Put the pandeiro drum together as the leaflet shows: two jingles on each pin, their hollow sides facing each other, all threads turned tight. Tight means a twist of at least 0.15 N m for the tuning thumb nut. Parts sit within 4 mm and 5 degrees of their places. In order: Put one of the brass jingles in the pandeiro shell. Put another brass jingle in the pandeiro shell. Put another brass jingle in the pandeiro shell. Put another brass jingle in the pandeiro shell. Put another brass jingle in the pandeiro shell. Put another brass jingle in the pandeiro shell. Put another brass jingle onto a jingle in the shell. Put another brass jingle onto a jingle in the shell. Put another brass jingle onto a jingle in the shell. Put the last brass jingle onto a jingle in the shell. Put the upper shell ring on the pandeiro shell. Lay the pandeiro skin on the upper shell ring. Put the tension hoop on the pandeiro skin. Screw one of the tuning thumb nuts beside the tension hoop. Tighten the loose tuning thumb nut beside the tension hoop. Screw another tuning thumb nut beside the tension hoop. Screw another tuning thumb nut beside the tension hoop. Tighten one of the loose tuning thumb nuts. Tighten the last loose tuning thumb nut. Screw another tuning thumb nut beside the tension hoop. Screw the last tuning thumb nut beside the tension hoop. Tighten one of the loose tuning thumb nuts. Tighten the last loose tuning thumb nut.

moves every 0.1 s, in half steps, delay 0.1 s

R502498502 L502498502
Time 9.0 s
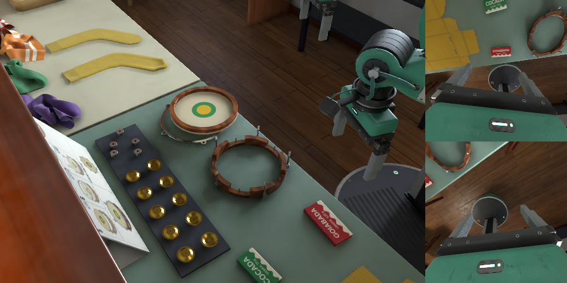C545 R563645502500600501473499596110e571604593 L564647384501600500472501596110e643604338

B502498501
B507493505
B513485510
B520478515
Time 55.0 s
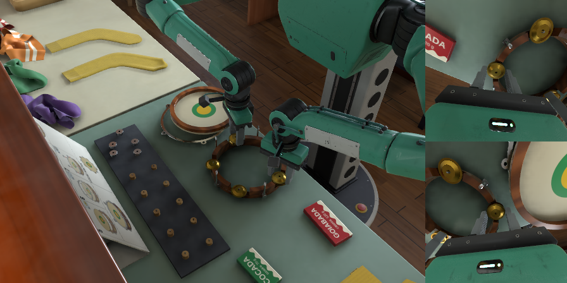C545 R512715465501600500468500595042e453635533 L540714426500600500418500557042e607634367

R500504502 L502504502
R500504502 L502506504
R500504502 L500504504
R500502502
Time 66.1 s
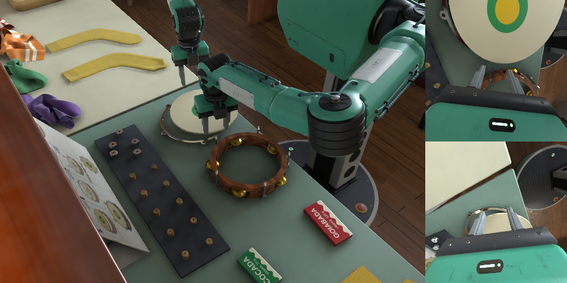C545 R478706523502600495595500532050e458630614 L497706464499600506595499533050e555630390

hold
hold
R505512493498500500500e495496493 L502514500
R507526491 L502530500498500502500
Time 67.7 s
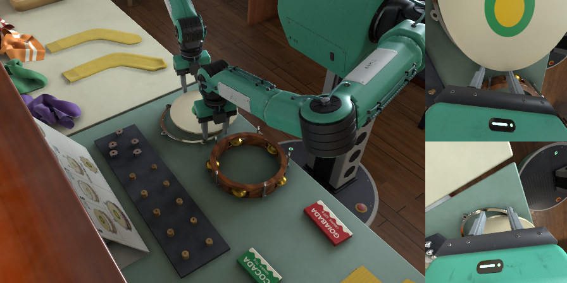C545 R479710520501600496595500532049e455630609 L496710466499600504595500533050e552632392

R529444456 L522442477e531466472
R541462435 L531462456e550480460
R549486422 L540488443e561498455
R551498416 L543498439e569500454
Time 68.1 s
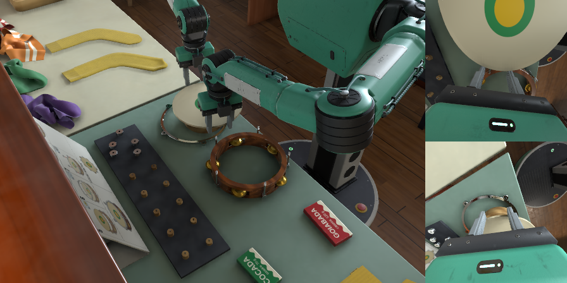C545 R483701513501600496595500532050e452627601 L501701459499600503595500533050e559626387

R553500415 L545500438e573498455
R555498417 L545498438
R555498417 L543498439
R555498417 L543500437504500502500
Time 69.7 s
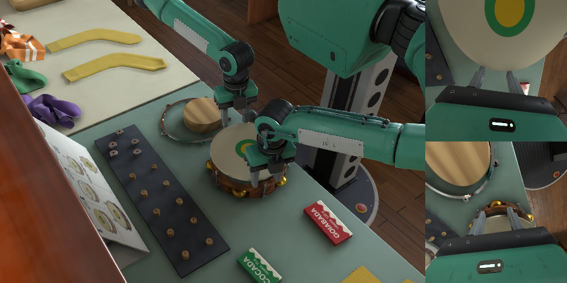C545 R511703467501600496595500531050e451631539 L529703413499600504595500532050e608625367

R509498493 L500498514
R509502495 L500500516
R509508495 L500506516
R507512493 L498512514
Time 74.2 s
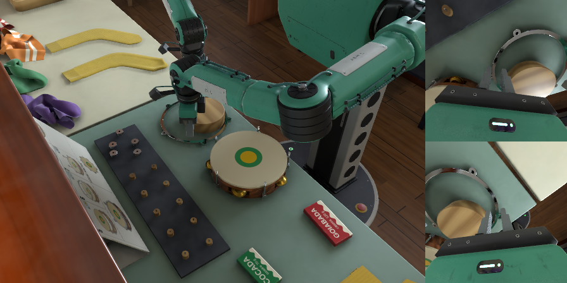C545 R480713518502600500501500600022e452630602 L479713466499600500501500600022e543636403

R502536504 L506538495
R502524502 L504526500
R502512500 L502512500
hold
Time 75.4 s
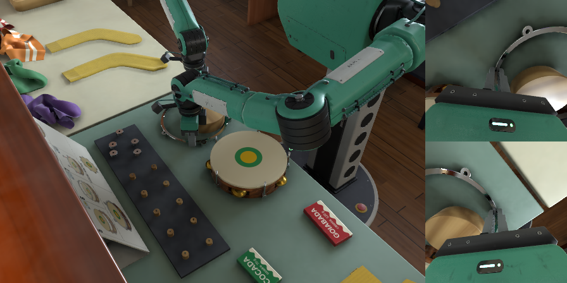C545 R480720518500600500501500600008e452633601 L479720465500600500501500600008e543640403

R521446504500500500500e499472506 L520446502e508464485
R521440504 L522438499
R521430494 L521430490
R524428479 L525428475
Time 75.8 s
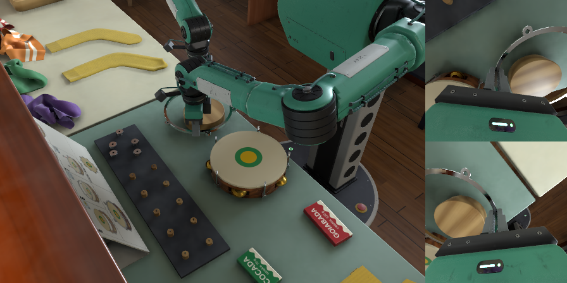C545 R484708519500600499501501600008e452628602 L483709466500600500502500600008e545633400

R540452449 L542450445500498500500
R557480421 L559478417e571480435
R566498408502498500500 L567496404500498500500e583488432
R566500408 L569500403e585494438
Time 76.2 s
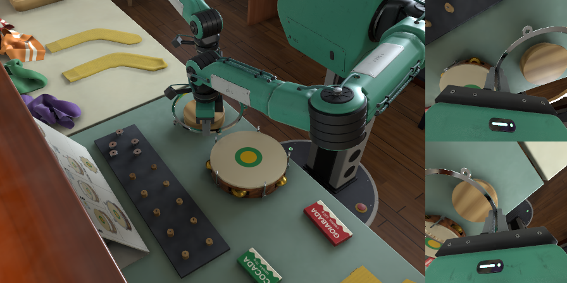C545 R492700506500600499501501600008e448625588 L492700453499600500501500600008e555627390

R568502412 L568500408e592496441
R568502412 L570500405498498500500e593494449
R568504412500498500500 L570502405e595498455
R565502414 L566502406498496498500e594496461
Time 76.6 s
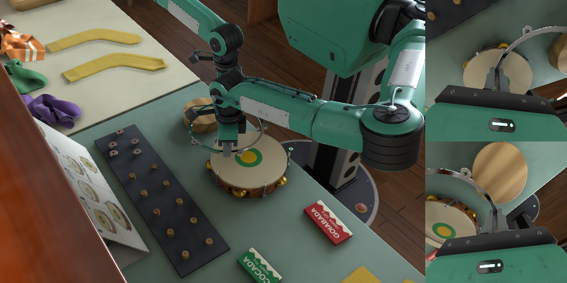C545 R506701486500600500500500600008e447626559 L506701434499600500500500600008e574625377

R560502423 L559502417
R549502438 L550500430
R537502455 L536500450
R525500473 L524500467
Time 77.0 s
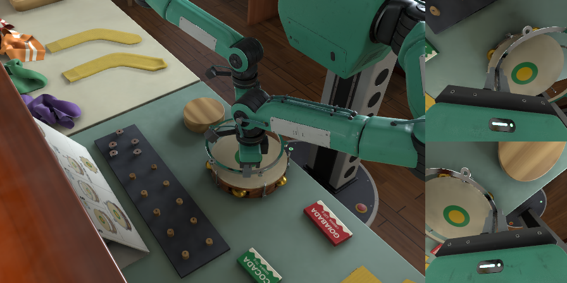C545 R517701470499600500499500600008e452628536 L518701417500600501499499600008e593625370

R513500488 L512500483
hold
hold
L500498498
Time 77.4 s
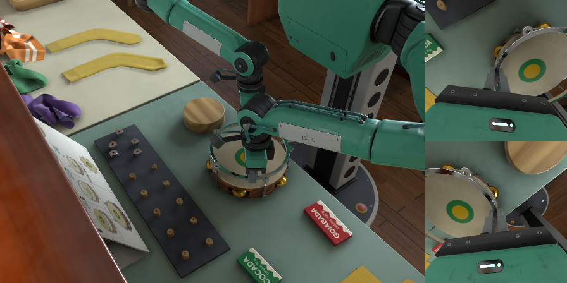C545 R519701467500600500499500600008e454629530 L520702415500600500499500600008e598625369

R500500504500500500500
R498504504500498500500 L500502498498498500500
R496508504 L500508498498496500500
R498510504e498500502 L500510498
R500512504 L500510498
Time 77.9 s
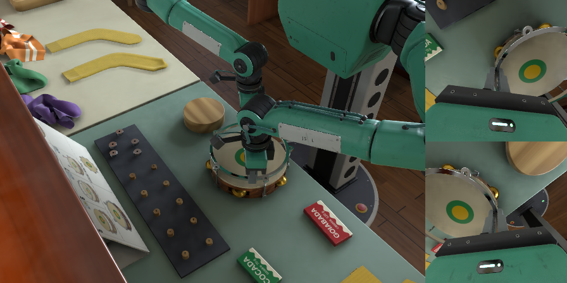C545 R519702467500600499498501600008e454629531 L520702414500600500498500600008e598626369

R503512506 L500510498
R503512506 L500510500
R500510504 L500508498
R500510504 L500508498
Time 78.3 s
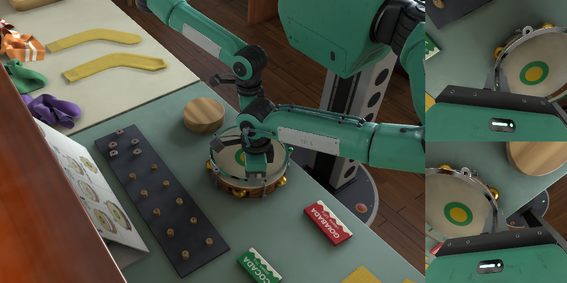C545 R519705467500600499498501600008e454630530 L520705415500600500498500600008e598627369

R500512504 L500510498
R502512504 L500510498
R503510506 L500510498
R503510506 L500508500
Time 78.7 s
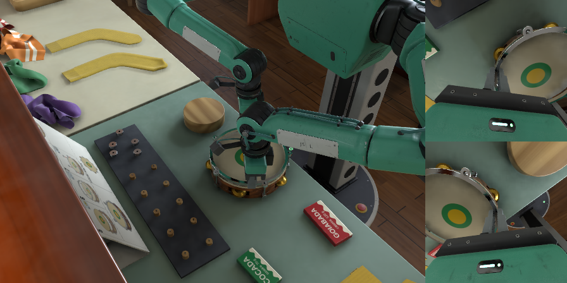C545 R518707467500600499498501600008e454631530 L520707414500600500498500600008e598628369

R501510506502500498500 L500508500
R500498502500500500500 L500498502500500500500
R500500504500500500500 L500498500
hold
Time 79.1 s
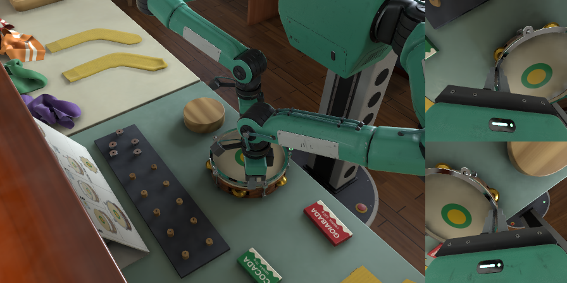C545 R518707467499600499497501600008e454631530 L520708414499600500498500600008e598629369

hold
hold
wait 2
R503504506502500498500 L500502500498498498500
R503508506 L500506500
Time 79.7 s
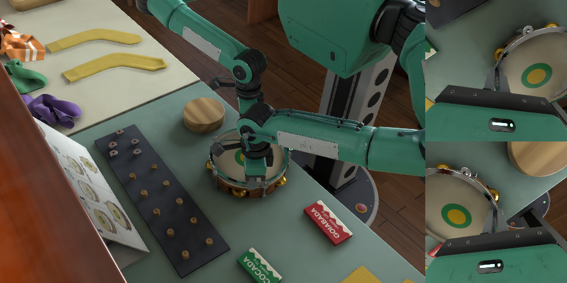C545 R518707467500600499497501600008e454631530 L520708414500600500498500600008e598629369

hold
hold
R500498502500500500500 L500498502500500500500
hold
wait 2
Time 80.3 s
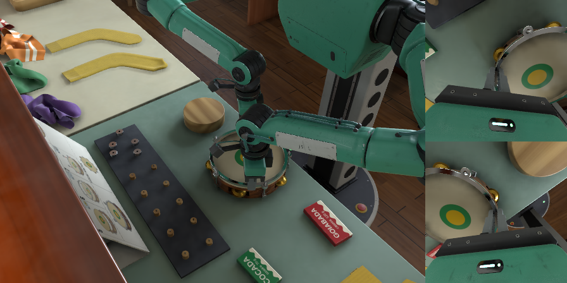C545 R518708467501600499497501600008e454632531 L520709414501600500498500600008e597629369

hold
R502498502500500500510 L500498502500500500510
hold
hold
hold
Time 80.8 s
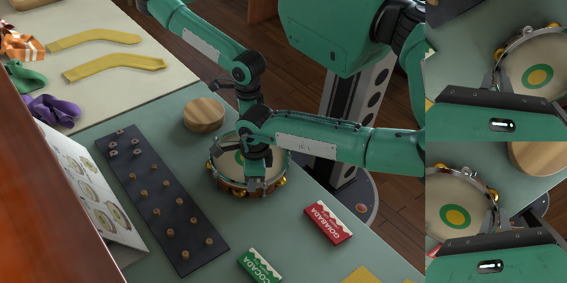C545 R519708467501600500497500600018e454632530 L520709414501600500498500600018e597629369

R498488504500500502515 L502490502
R494462505500496502500 L502474500498500502500
R472450503500490502500 L509462493498492502500
R426462500500480502500 L526454481498480502500
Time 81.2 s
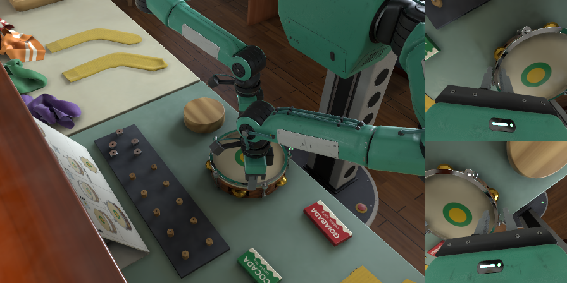C545 R517703467500600500495500600033e454630531 L520705414500600500497500600018e598628369

R389484499500476500500 L544462467500474500500
R377496498500474500500 L559480455500474500500
R373502496500474500500 L568494448500474500500e588496494
R377504496500474500500 L570500446500474498500e584498498
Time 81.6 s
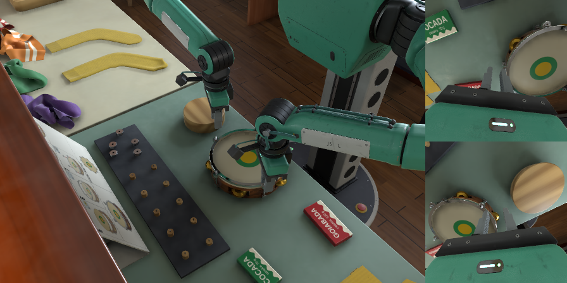C545 R491700467500600500475500597033e449626547 L532699404499600499476500597018e616625366

R375504496500474502500e491498543 L572502445500474498500e587500502
R373504496500474502500e494494535 L572502445500474500500
R377506496498474502500 L570500446500474500500
R377518498498474500500 L571504450500474498500
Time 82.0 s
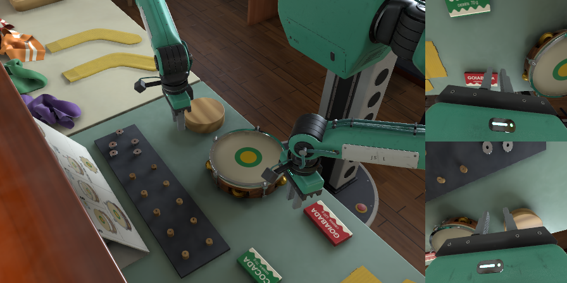C545 R463702466500600500457500590033e447626555 L548700392499600500458500591018e636626368

R385524497500476500500 L561500455500476498500e568500514
R395540498500478502500 L554502460500480500500e558500515
R419538497498484502500 L541500469498486500500e542498513
R444528500 L528500479498490500500
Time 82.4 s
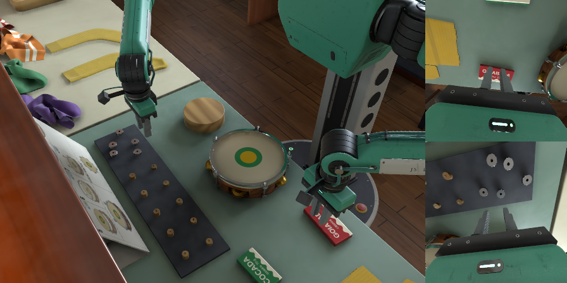C545 R443708465500600500444500583033e447629556 L559701383500600500446500584018e648627370

R466510500 L515498490500494500500
R486504502 L508498497
hold
hold
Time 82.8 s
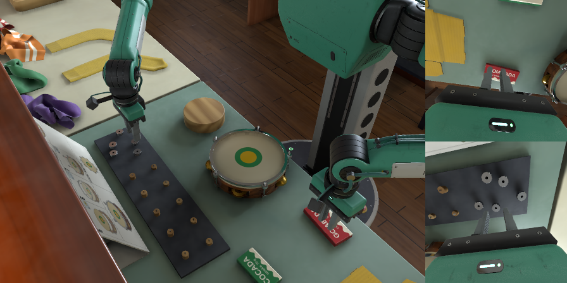C545 R437711465500600500443500582033e447631555 L561701381499600500442500582018e652627372

hold
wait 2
R500498504 L499498506
hold
R498498504
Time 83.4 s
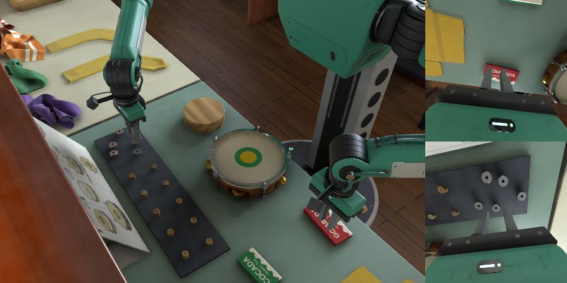C545 R437711465500600500443500582033e447631555 L561701381500600500442500582018e652627372

hold
hold
R502500502
R500510500
R500522500
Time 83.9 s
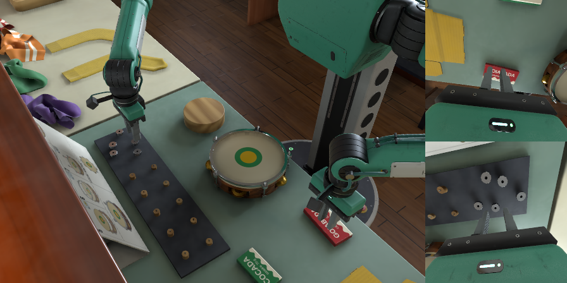C545 R437711466500600500443500582033e447631555 L561701381500600500443500582018e652627372

R500526500
R500524500
R502522502
R502518502
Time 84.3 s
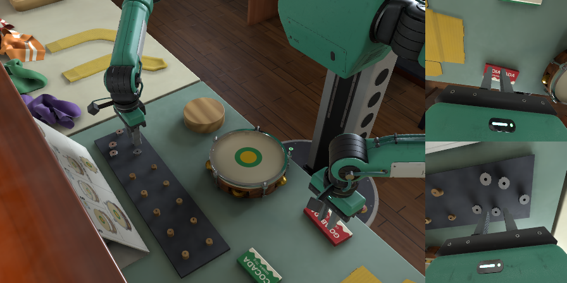C545 R436717465500600500443500582033e448635554 L561701381500600500443500582018e652627372

R500508502500500500500
R498500502500500500482
hold
hold
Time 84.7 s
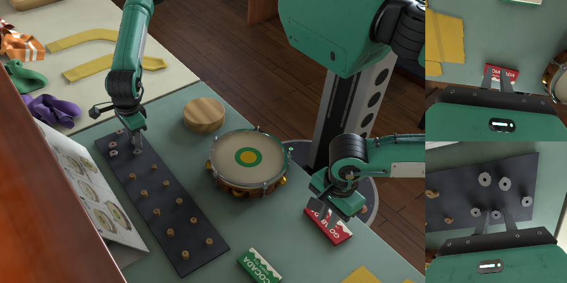C545 R436718465500600500443500582029e448635553 L561701381500600500443500582018e652627372

hold
R500496502
R502486502
R502472502500500500490
R508456503500498500500
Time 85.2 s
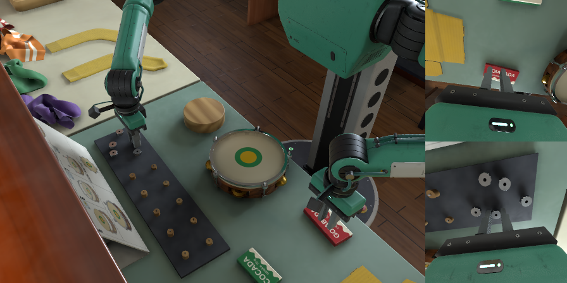C545 R436717465500600500443500582021e448635554 L561701381500600500443500582018e652627372

R521446504500494500500
R555442504500486500500
R585442504500478500500
R607458504500474500500
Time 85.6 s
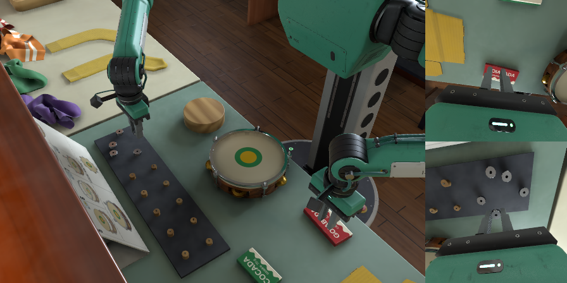C545 R444706465500600500437500578021e447628556 L561701381500600500443500582018e652627372

R615476503502472500500
R619490502502472498500e503490477
R619494502500474498500e505494471
R619496504500474498500e506496465
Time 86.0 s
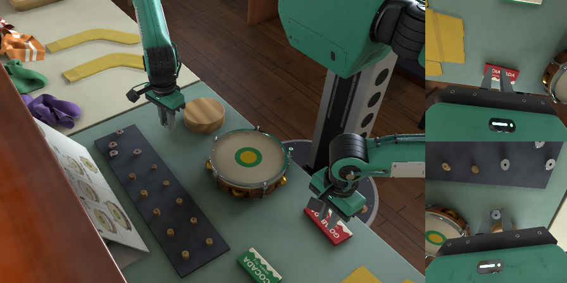C545 R469701465500600500423500563021e448625552 L561701381500600500442500582018e652627372

R619496504500474500500
R619496504500472500500
R617498505500472498500
R617498505500474498500
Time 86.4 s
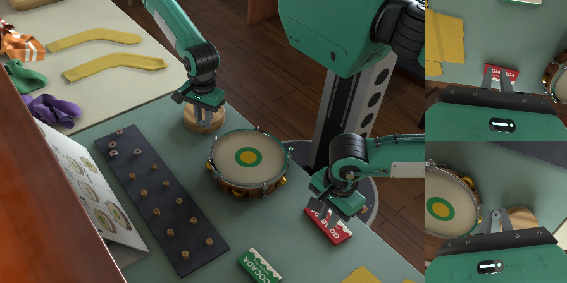C545 R491700465499600500413499549021e449625545 L561701381500600500443500582018e652627372

R617498505500474500500
R609498504500476500500
R597498503500480498500
R571504504500486498500
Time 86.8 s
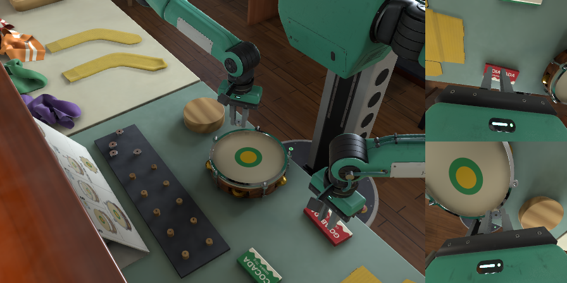C545 R516700465499600500405499531021e454626531 L561701381500600500442500582018e652627372

R543510505500490500500
R521508504500494500500
hold
hold
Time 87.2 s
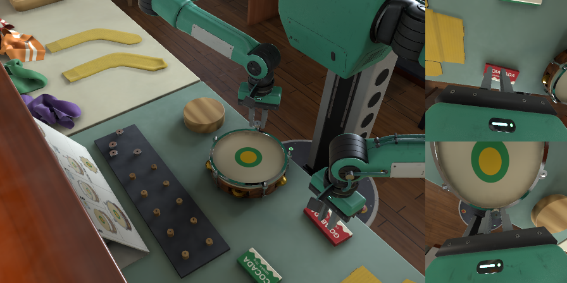C545 R527702465500600500403500523021e457628523 L561701381500600500443500582018e652627372

hold
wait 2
R501500508
R501502512
R504502514
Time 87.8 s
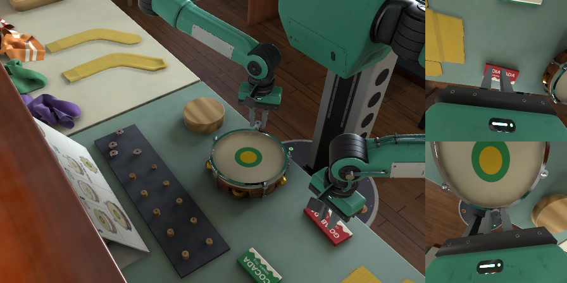C545 R527702466500600500403500523021e457628524 L561701381500600500443500582018e652627372

R504502514
R504502514
R503502508
R500504504e502498498
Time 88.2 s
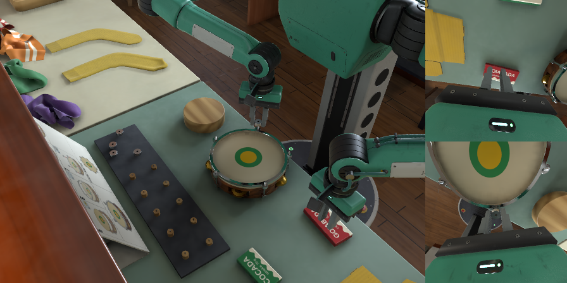C545 R527703468500600500403500523021e456628524 L561701381500600500443500582018e652627372

R500508500
R500508498
R500506500
R500506502
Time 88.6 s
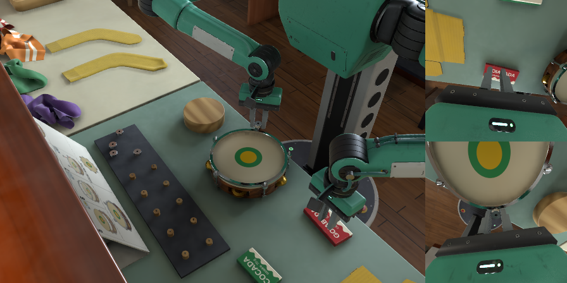C545 R527705468500600500403500523021e457629524 L561701381500600500442500582018e652627372

R500508504
R500510504
R500506502500510500500
R500504502500528500500
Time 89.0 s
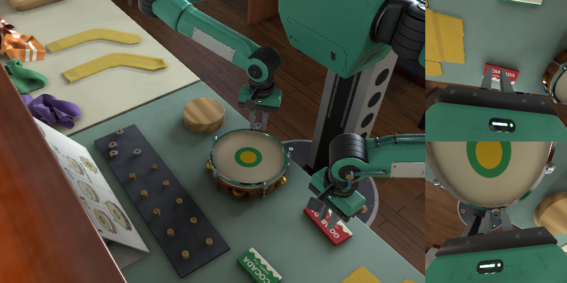C545 R527706468500600500403500526021e457630524 L561701381500600500443500582018e652626372

R500504502500560500500
R500504502500594500500
R500504502500612500500
R500504502500618500500
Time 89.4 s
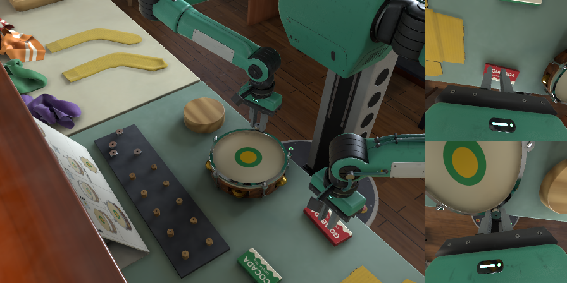C545 R527706468500600500435500576021e457633524 L561701381500600500443500582018e652627372

R500504500500618500500
R500504500500618498500e500520504
R500504500500620498500
R500504500500620500500
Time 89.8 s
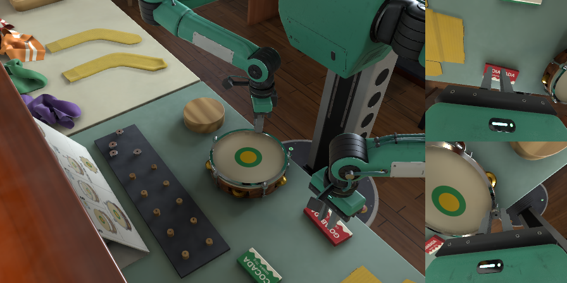C545 R527706468500600500505500600021e457636525 L561701382500600500443500582018e652627372

R500504500500620500500
R500504500500620498500
R500504500500618498500
R498504500500620498500
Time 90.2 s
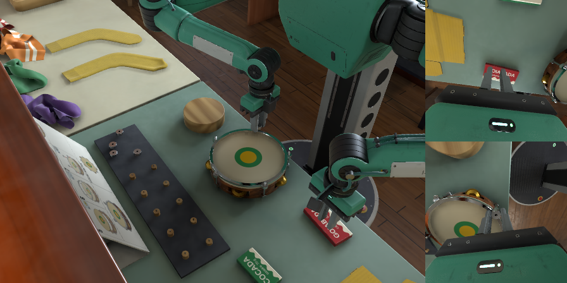C545 R527706468500600500580500560021e457642526 L561701381500600500443500582018e652627372

R498504502500618500500
R498504502500620500500
R498504502500620500500
R498504502500620498500
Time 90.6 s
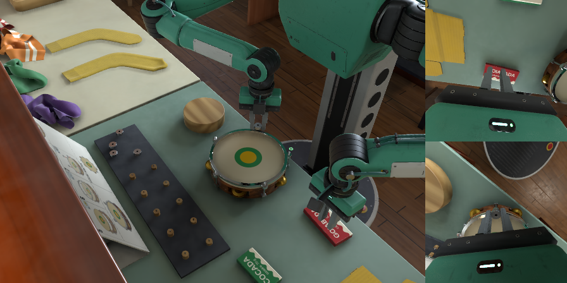C545 R527706467500600500597500477021e457648528 L561701381500600500442500582018e652627372

R498504502502620498500e505530507
R498504502502620498500
R498504502500618500500
R498504502500618500500
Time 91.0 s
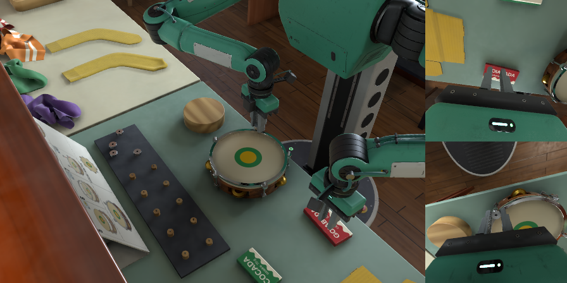C545 R527706468500600500534500406021e459657530 L561701381500600500443500582018e652627372

R500504502500618500500
R500504502502618500500
R500504502502584500500
R500504502500538500500
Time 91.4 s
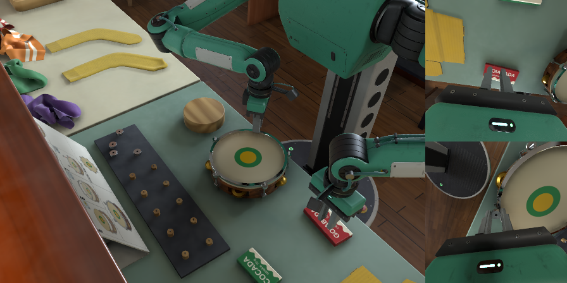C545 R527706468500600500459500409021e461664531 L561701381500600500443500582018e652627372

hold
hold
R500498502
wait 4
R500498502500500500510
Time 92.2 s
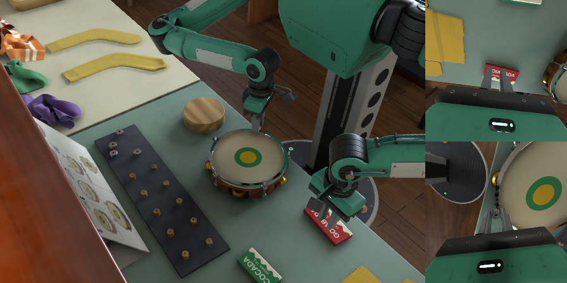C545 R527706468500600500455500411021e461665531 L561701381500600500443500582018e652627372

hold
hold
hold
R500500502500474500500
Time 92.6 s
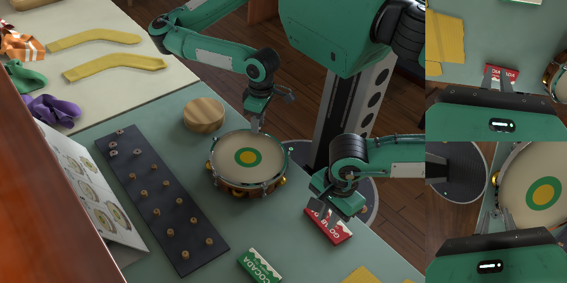C545 R527706468500600500455500411031e461665531 L561701381500600500443500582018e652627372

R500502502500428500500
R500502502498396500500
R500500504498384500500
R500498504500382500500
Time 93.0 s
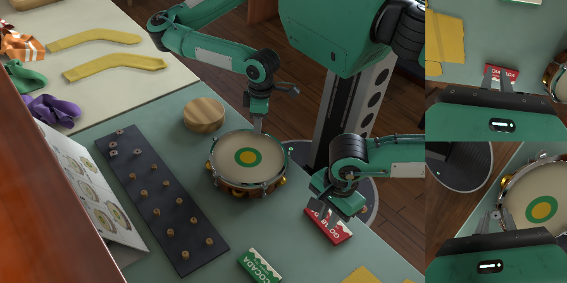C545 R527707467500600500510500401031e459659530 L561701381500600500443500582018e652627372

R502498502500382500500
R502498500498382500500
R500498502498384500500e495462491
R500498504500382500500
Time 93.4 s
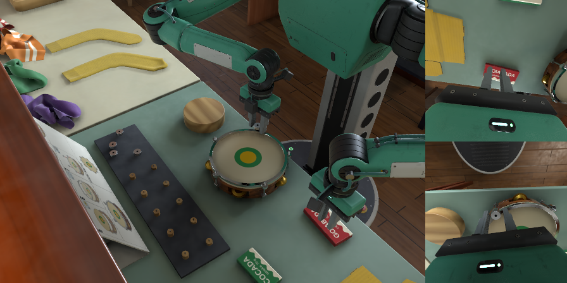C545 R527707467500600500576500435031e458654529 L561701381500600500443500582018e652627372

R500496502500384500500
R500496502498382500500
R500498502498384500500
R500498504498382500500
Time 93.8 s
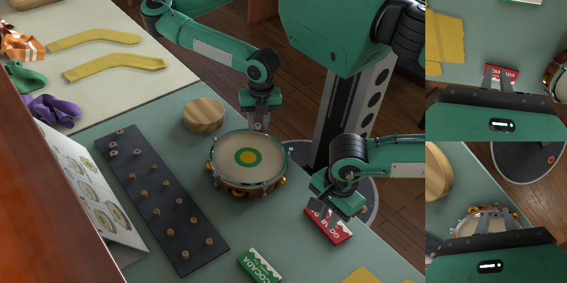C545 R527706467500600500599500517031e457646527 L561701381500600500443500582018e652627372

R500498502500382500500
R500498502500384500500e499468492
R502498502500382500500
R500498504498384500500
